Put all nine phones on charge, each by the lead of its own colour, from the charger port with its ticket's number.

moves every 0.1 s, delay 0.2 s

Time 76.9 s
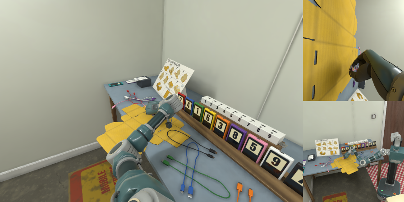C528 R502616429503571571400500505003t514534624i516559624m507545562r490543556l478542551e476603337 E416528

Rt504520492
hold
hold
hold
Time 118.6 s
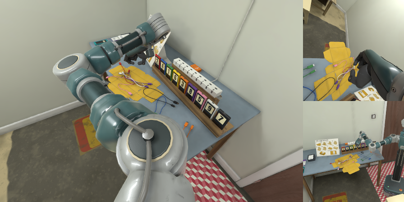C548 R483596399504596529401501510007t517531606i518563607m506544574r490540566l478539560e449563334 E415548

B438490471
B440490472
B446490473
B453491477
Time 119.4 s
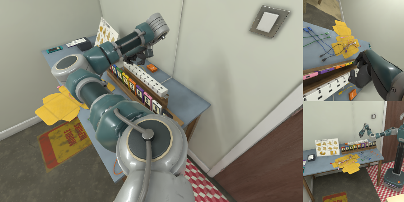C548 R481596398503596529401500510007t517531606i518563607m506544574r490540566l478539560e446563333 E415548

hold
hold
hold
hold
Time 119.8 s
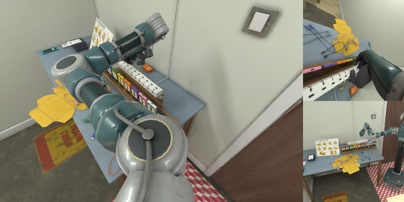C548 R481596399503596529401500510007t517531606i518563607m506544574r490540566l478539560e446563333 E415548

hold
hold
hold
hold
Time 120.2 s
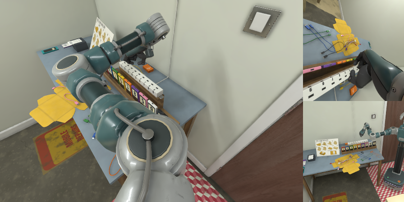C548 R481596399503596529401500510007t517531606i518563607m506544574r490540566l478539560e446563334 E415548

R501498500
R502494503501501498500
R501488507501503496500e503504502
R499482511502505494500e503509501
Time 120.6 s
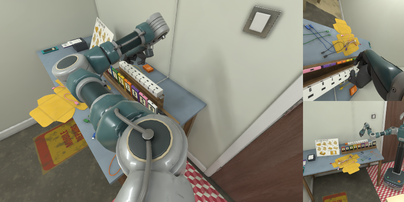C548 R482595400504596529401501511007t517531606i518563607m506544574r490540566l478539560e446563334 E415548

R497475516503507492500e503510501
R493469519505509490500e503510501
R487465521506510489500e504513501
R479462520507510488500e505515501
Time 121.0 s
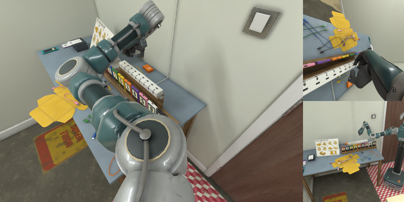C548 R480585406518593532403512521007t517531606i518563607m506544574r490540566l478539560e447566334 E415548

R471462519509511488500e505514501
R461465517510511489500e506517500
R451470513511511490500e507519500
R444478509512510490500e507519500
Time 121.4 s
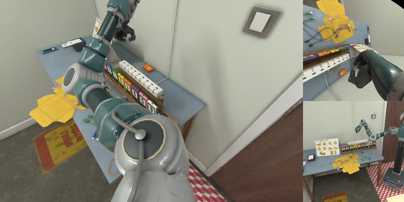C548 R469570415539584537411525538007t517531606i518563607m506544574r490540566l478539560e449573334 E415548

R439488504513508491500e507520499
R437499500512507492500e508519499
R438510496511506493500e509518499
R442520494511505495500e509518499
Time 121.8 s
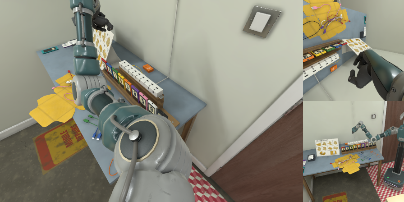C548 R448563418554572544419529552007t517531606i518563607m506544574r490540566l478539560e451578333 E415548

R447528492510503496500e509518498
R454532490509502497500e508515499
R463533490507502497500e508513498
R472532491506501498500e507511499
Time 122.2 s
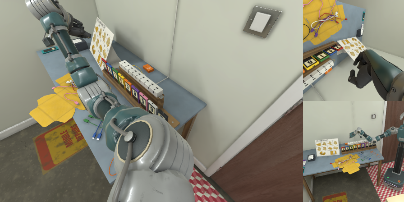C548 R422574415563559550426527562007t517531606i518563607m506544574r490540566l478539560e455587332 E415548

R480527492504501499500e505508499
R487521493503500499500e504505501
R493512495
R498505497501500500500
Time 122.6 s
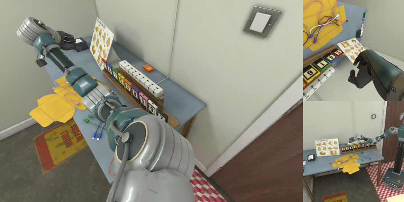C548 R413585412566554553428525565007t517531606i518563607m506544574r490540566l478539560e457591332 E415548

R500500498
hold
hold
R503502497495502506500
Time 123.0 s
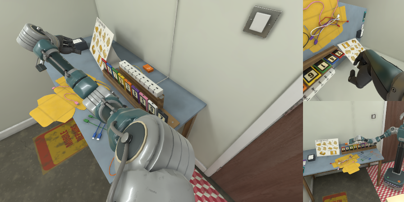C548 R412587412566553553428524565007t517531606i518563607m506544574r490540566l478539560e457592332 E415548

R504505494490504513500
R506508491486508519500
R508513487484511523500
R511521482483515526500
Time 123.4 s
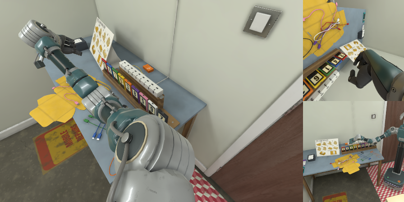C548 R412590410559569542429521567007t517531606i518563607m506544574r490540566l478539560e457592331 E415548

R513530476485517527500
R514537470488519525500
R515541466491520521500
R516544464493520518500
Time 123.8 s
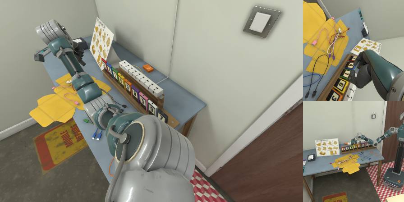C548 R416603400535593513439512579007t517531606i518563607m506544574r490540566l478539560e458602324 E415548

R516546464495521516500
R516546464497522514500
R515545463499524513500
R514544464500527511500
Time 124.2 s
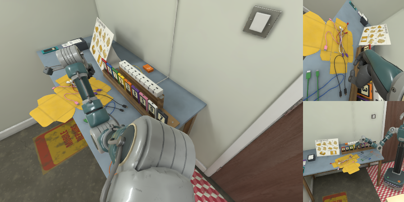C548 R422622385512599498463506593007t517531606i518563607m506544574r490540566l478539560e462620307 E415548

R514543465501529510500
R512540468502530507500e518519459
R509538472502530505500e526517476
R504535480502528503500e525512491
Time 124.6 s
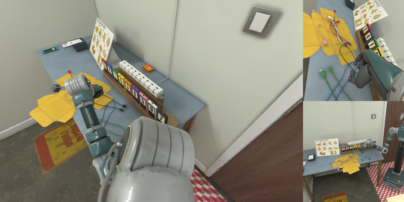C548 R426640371496600498502502600007t517531606i518563607m506544574r490540566l478539560e469630285 E415548

R500534486502524502500e518507499
R496530492501516500500e513503506
R495525497500508500500e510502510
R497514499500503500500e505501508
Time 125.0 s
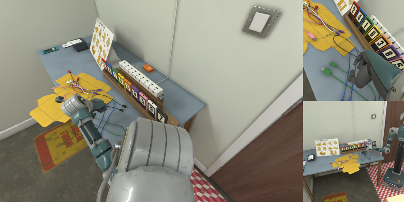C548 R427653365493600502534500594007t517531606i518563607m506544574r490540566l478539560e476634283 E415548

Re502500504
hold
hold
hold
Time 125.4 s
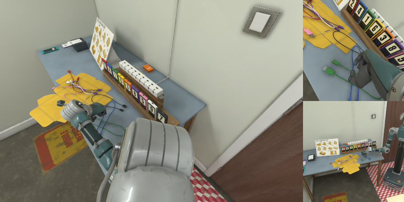C548 R426659365494600503538500593007t517531606i518563607m506544574r490540566l478539560e479634285 E415548

hold
R500499500
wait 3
R493503502e499498510
R485508505e499496519
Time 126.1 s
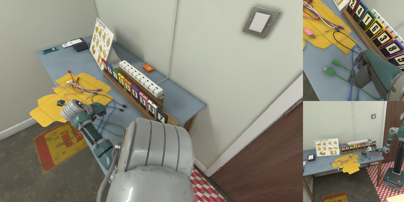C548 R426658365494600503538500593007t517531606i518563607m506544574r490540566l478539560e479634285 E415548

R482513507499499500500e498494523
R483515507499499499500e498494521
R489515504e498496514
R496513501
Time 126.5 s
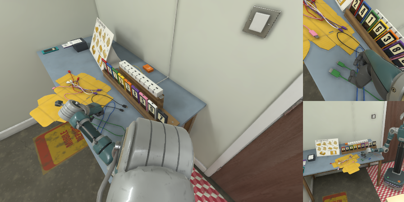C548 R419663367494600502537500593007t517531606i518563607m506544574r490540566l478539560e478632293 E415548

R500507499
R501502499
R500500499
R500500500
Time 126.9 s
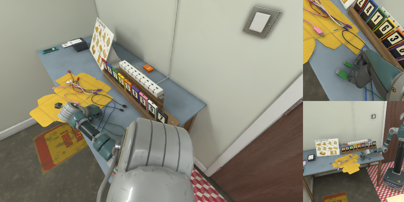C548 R417667368495600502537500593007t517531606i518563607m506544574r490540566l478539560e478632294 E415548

R500500500
R500501500
hold
hold
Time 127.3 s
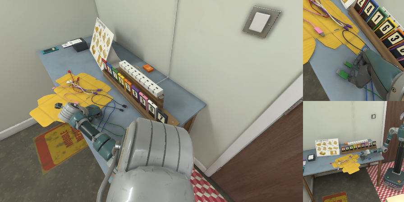C548 R417667369495600502537500593007t517531606i518563607m506544574r490540566l478539560e477632294 E415548

Rt500503500i500498500
Rt500505500i500496500
hold
Ri500496501
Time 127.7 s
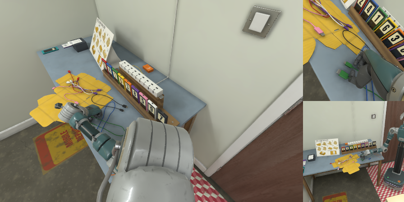C548 R417668369495600502537500593006t517532606i518562607m506544574r490540566l478539560e477632294 E415548

Ri500496501
Rt500502500i500496500
R501501498i501495500
Rt501502500i501495500
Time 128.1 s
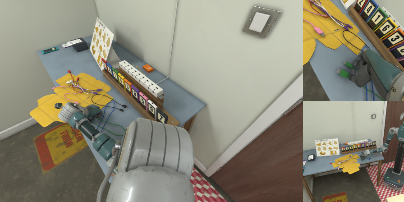C548 R417667369495600502537500593000t517536606i518557608m506544574r490540566l478539560e477632294 E415548

Rt500503500i500496500
Rt501500499i500499499
Rt501504498i501496498m500500498r500500498l501500498
Rt501507496i501492496m500500497r500500497
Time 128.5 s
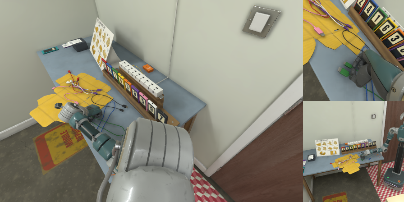C548 R417667369495600502537500593000t517537607i519553608m506544574r490540566l478539560e477632294 E415548

Rt501509496i501492496m500500497r500500497l501500497
Rt501507497i501494497m500500497r500500497
Rt501503499i501497499m500500497r500500497l500500498
Rm500500497l500500498
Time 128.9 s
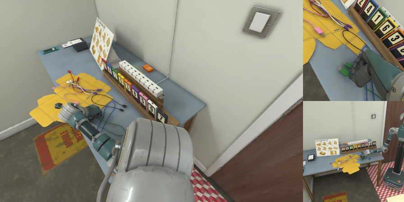C548 R417668369495600502537500593000t517538606i519552607m507544571r490540563l479539557e477632294 E415548

Rr500501498l500501498
hold
R501499498t500504498r500501500
R502490498m500500501r500500502l500500501
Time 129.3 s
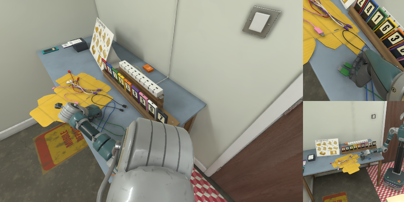C548 R417668369495600502537500593000t518538606i520552608m507544568r490541560l479540555e477632294 E415548

R503478497i500496498m500499502l500499502
R504463497500500499500
R505454496499499496500r500500501
R504446497497496491500m500500501
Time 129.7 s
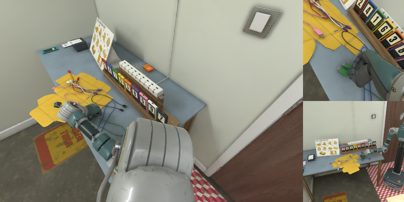C548 R418662368495600502537500593000t517538606i519552608m507543569r490541562l478540556e477632294 E415548

R504442496495494487500e476483519
R504438496495493485500e464480510
R503437495495492485500e456477499
R503438495496492486500e453474493
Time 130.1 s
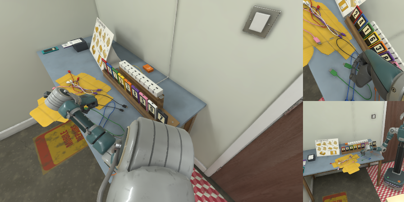C548 R420640367509600497531500595000t517538606i519552608m507543570r490541562l478539556e467626299 E415548

R504438495497491486500e454471491
R505438495497490486500e459469494
R504438495498489487500e461467493
R504438495499488488500e464465492
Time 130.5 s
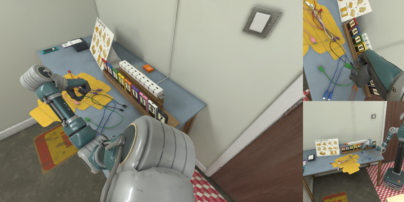C548 R422613365529596494519500598000t517538606i519552608m507543570r490541562l478539556e449614296 E415548

R503438494499487489500e469465494
R503437494500487490500e476466503
R503438495500486491500e477465501
R503438495501485491500e479464501
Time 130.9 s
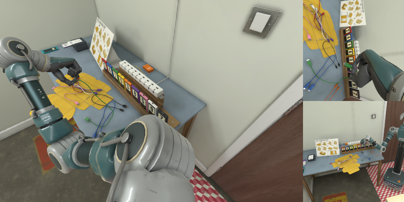C548 R424591363543590498505500600000t517538606i519552608m507543570r490541562l478539556e439604293 E415548

R501438495501485492500
R499438495501484493500t501505498i501496498
R495440497501483494500i501496498
R482450501502482495500t501505498m500500499
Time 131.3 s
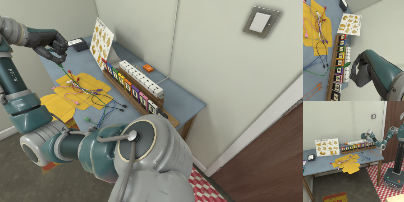C548 R424562362554584510481500598000t517539605i519550607m507543570r490541562l478539556e428585295 E415548

R469462506502482497500t501506497i501495497r500500499
R458476511501483498500t501507497i501494497l501500499
R455485513501484498500t501507496i501493496
R459491512501485499500t501506497i499495497m500500497r500501498l500501498
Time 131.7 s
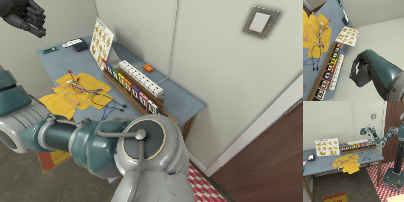C548 R415543364554580526457500590000t518540606i521550607m507543570r490541562l478539556e424570296 E415548

R465493509501486500500t500501500i498500500r500500497l500501498e500486507
R472494507501489501500t501501499m500501498r499501498
R479496506500491501500
R489498503500495501500m500500501r500501501
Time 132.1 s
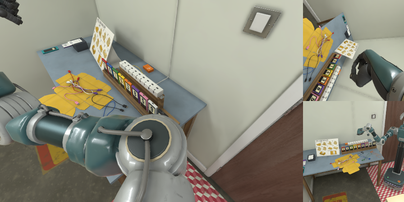C548 R398538370550578537439501580000t517540606i519551607m507543567r490541559l479540554e424562298 E415548

Rr500500501l500500501
hold
hold
hold
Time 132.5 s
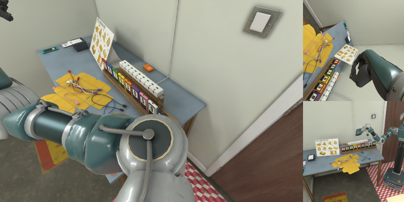C548 R394538371547579540435500576000t517539606i519551607m507543567r490541560l478541554e424561298 E415548

hold
hold
R502500498
hold
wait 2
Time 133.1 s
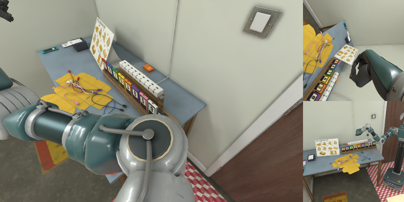C548 R394538371547579540435500576000t517539606i519551607m507543568r490541560l478541555e424561298 E415548

R502509495499504502500t500501499i500500499m499500501r500500501
R502521491497508504500t500497500i499506500m499500502r500500502l501499502
R501535487497510504500t500492502i499511500r500499505l501498503
R502544484497510504500t501491501i499512501m500500502r500499505l500499504
R502553481498509504500t500494500m500500502r500499503l500499502
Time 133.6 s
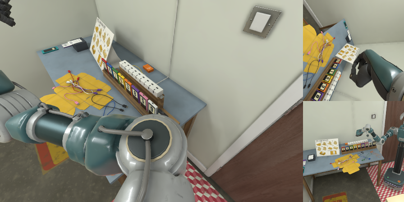C548 R394544369547581534441500580000t517538606i519554607m506543569r490541562l479540556e424567296 E415548

R503558480498508504500m500500502l500500502
R503560479498507503500m500500504
R503559479498506503500
R502557479498507503500i499499500
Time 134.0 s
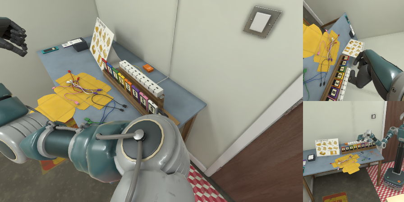C548 R394564362546585527450500586008t517530606i518564608m506543571r490540566l478539559e426581290 E415548

R502553480498507503500t500501501
R502547483498508503500i500499500
R502539486498509504500
R502530489499510505500e510514494
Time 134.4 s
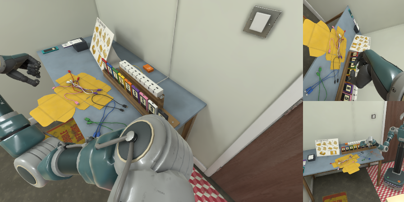C548 R395588354545587520458500591008t517530606i518564608m506543574r490540566l478539560e432598282 E415548

R502522492499509505500e509512502
R502512495499506503500e506507505
hold
hold
